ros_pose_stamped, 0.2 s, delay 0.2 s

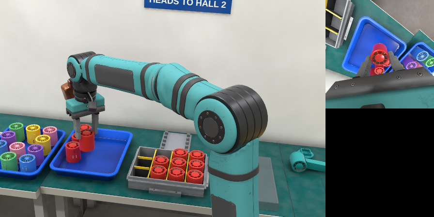R 620 344 142, 1 1 -100, -44 90 1, 49. Camera -534 341 806, 87 -18 -45, -18 -98 4
pose: {position: {x: 0.6198, y: 0.3442, z: 0.1421}, orientation: {x: -0.228, y: 0.974, z: 0.005, w: 0.004}}
gripper: {position: 0.0489}

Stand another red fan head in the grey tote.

pose: {position: {x: 0.6157, y: 0.2085, z: 0.1439}, orientation: {x: -0.229, y: 0.973, z: 0.003, w: 0.004}}
gripper: {position: 0.0430}
